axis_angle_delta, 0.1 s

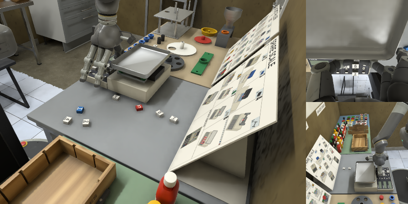R 380 355 58, 0 -4 -100, 6 -100 4, 15, tips 0 -21 158, 30 113 166, 0 17 160, -30 114 166. Camera 847 -178 470, -35 69 -63, 86 50 7

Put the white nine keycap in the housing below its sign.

position: -0.1 0.0 -0.5; gripper: 1.1; thumb: 0.0 0.1 0.0; index: 0.0 0.1 0.0; middle: 0.0 -0.2 -0.1; ring: 0.0 0.0 0.0
